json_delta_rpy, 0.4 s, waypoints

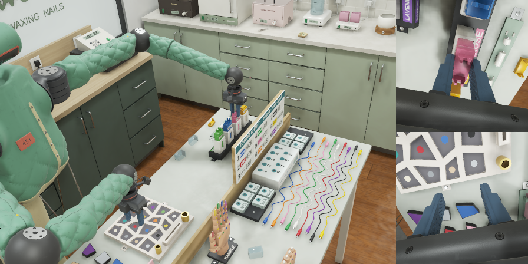R 513 -21 149, 0 0 -100, 98 -21 0, 50. L 692 761 141, 0 0 -100, -97 23 0, 22. Base. Camera 1163 -902 1246, -31 76 -57, 94 32 -9

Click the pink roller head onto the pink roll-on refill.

{"right": {"position": {"x": 0.0, "y": 0.1, "z": -0.2}, "rotation": {"roll": 0.0, "pitch": 0.1, "yaw": 0.1}}, "left": {"position": {"x": -0.1, "y": 0.8, "z": -1.5}, "rotation": {"roll": -0.2, "pitch": 0.3, "yaw": 0.0}, "grip": 0.37}, "base": {"forward": -0.1, "left": -0.2, "turn_left": 0.0}}
